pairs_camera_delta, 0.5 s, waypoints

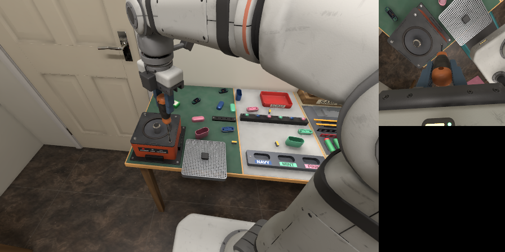R -68 -57 473, 1 67 74, 74 50 -45, 31. Base. Head 8 48. Camera 580, 0 -67 -74

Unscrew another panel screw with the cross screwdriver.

position x=-1 y=-1 z=-1 rotation rx=+0.0 ry=-1.7 rz=-1.2 grip=-9 | base forward=+0 left=+0 turn_left=+0.0
